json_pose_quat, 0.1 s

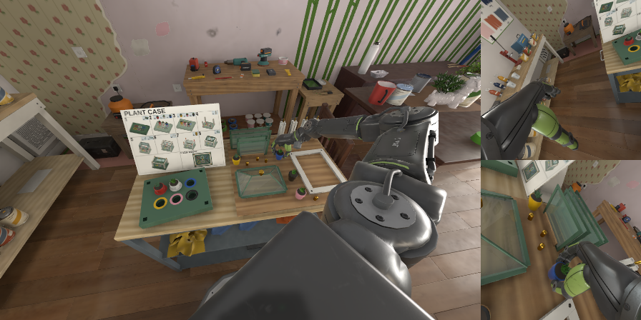R 404 -568 40, -1 0 -100, 97 25 -1, 34, tips 15 23 124, 24 72 125, 6 72 125, -10 40 58, -21 41 53. L 278 424 345, 0 0 -100, -100 0 0, 96, tips 15 12 123, 21 -106 124, 4 -106 125, -13 -107 122, -28 -104 102. Base. Head -39 48. Camera 82 -50 626, 53 -42 -74, -63 -78 0
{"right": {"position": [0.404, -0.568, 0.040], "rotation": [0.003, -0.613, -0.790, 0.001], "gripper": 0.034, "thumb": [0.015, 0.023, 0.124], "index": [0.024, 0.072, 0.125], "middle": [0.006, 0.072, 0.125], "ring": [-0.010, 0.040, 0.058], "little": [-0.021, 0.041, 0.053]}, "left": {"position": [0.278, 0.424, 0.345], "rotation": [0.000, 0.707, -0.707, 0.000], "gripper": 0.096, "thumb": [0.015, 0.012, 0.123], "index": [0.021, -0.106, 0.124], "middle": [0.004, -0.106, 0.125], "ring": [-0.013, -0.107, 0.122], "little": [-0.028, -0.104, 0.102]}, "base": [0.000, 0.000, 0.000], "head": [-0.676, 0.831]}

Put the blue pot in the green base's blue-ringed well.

{"right": {"position": [0.404, -0.567, 0.056], "gripper": 0.019, "thumb": [0.016, 0.030, 0.123], "index": [0.024, 0.068, 0.124], "middle": [0.006, 0.069, 0.124], "ring": [-0.010, 0.041, 0.057]}, "left": {"rotation": [0.001, 0.707, -0.707, 0.000]}}
